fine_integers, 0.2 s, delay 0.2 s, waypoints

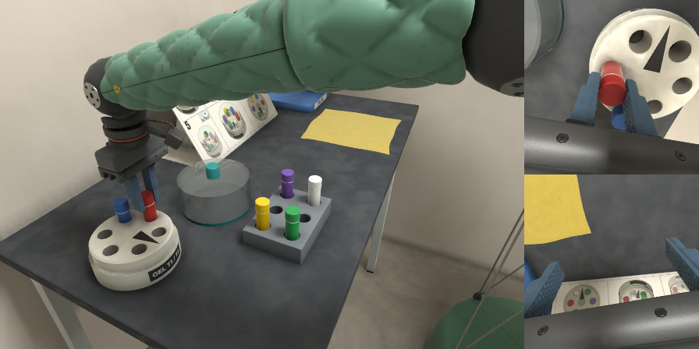R 760 26 229, 0 0 -100, 0 100 0, 110. L 934 502 106, 0 -1 -100, 11 99 -1, 25. Base. Camera 541 895 474, 32 -78 -53, -93 -37 -3
76021,2610,22858,-7,-31398,34,11000,93392,50227,10618,-1762,-31356,84,2536,0,0,0

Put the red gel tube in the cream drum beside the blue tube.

76063,2622,22849,-6,-31405,19,11000,93462,50223,9363,-1734,-31357,-30,3836,1,1,1
